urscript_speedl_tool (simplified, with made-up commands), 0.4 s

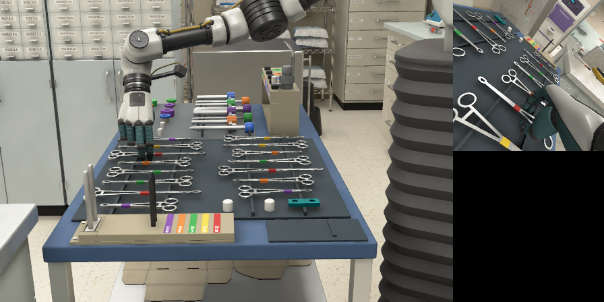R -188 404 1253, 1 100 0, 8 0 -100, 24, tips 15 27 125, 24 66 125, 6 66 126, -10 40 66, -22 39 59. Base. Camera 426, 0 31 95, 100 1 0

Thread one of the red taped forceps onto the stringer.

speedl(in_tool([0.000, 0.000, 0.000, 0.00, 0.00, 0.00]), a=5)
rq_move(221)
set_thumb([0.000, 0.016, 0.000])
set_index([0.000, -0.013, -0.001])
set_middle([0.000, -0.015, -0.001])
set_ring([0.000, 0.000, 0.000])
set_little([0.000, 0.000, 0.000])
set_base([0.000, 0.000, 0.000])
